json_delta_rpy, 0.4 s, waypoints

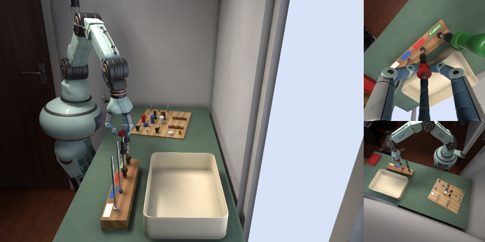R 327 -507 270, 3 2 -100, 94 34 4, 26, tips 0 -21 146, 17 10 146, -19 11 146. Base. Camera 528 -1519 776, 3 91 -41, 100 -2 3

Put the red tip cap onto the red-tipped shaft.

{"arm": {"position": {"x": 0.1, "y": -0.1, "z": -14.5}, "grip": 0.09, "thumb": {"thumb_x": 0.0, "thumb_y": 7.9, "thumb_z": -3.3}, "index": {"index_x": -10.7, "index_y": -5.4, "index_z": -5.0}, "middle": {"middle_x": 10.3, "middle_y": -6.6, "middle_z": -5.0}}, "base": {"forward": -0.8, "left": 0.3, "turn_left": 0.0}}
